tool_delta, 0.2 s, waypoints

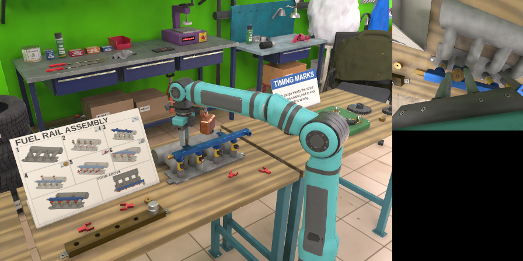R -58 668 1264, 0 100 0, 43 0 90, 28. Base. Camera 816, -1 44 90, 100 2 0

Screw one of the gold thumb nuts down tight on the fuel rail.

R500500499500500486509 B500500500
